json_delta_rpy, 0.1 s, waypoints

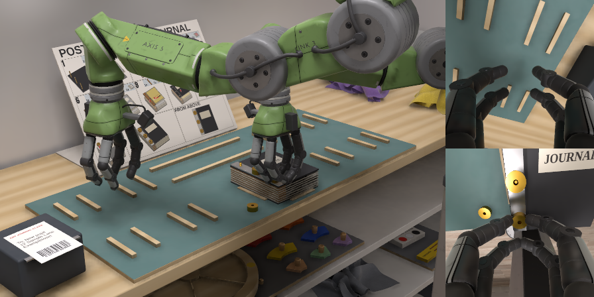R 329 48 65, -11 1 -99, -8 -100 0, 14, tips 18 -15 146, 18 15 145, -18 6 143, -18 -4 143. L 481 329 110, 0 0 -100, -32 95 0, 32, tips 18 24 147, 18 -24 146, -18 -24 147, -18 24 146. Base. Camera -496 939 626, 69 -62 -38, -67 -74 -2

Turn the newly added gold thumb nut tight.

{"right": {"position": {"x": -0.1, "y": 4.0, "z": -2.5}, "rotation": {"roll": -0.1, "pitch": 0.5, "yaw": -15.5}, "grip": 0.01, "thumb": {"thumb_x": 0.9, "thumb_y": 24.8, "thumb_z": -12.5}, "index": {"index_x": 0.0, "index_y": -34.2, "index_z": -18.3}, "middle": {"middle_x": 0.0, "middle_y": -23.5, "middle_z": -14.8}, "ring": {"ring_x": 0.0, "ring_y": 24.4, "ring_z": -15.5}}, "left": {"position": {"x": 0.5, "y": 0.7, "z": -0.6}, "rotation": {"roll": 0.0, "pitch": 0.0, "yaw": 0.1}, "grip": 0.25, "thumb": {"thumb_x": 0.0, "thumb_y": -0.8, "thumb_z": 0.0}, "index": {"index_x": 0.0, "index_y": -0.6, "index_z": 0.8}, "middle": {"middle_x": 0.0, "middle_y": 0.3, "middle_z": 0.1}, "ring": {"ring_x": 0.0, "ring_y": -0.7, "ring_z": -0.1}}, "base": {"forward": -0.2, "left": -0.3, "turn_left": 0.0}}
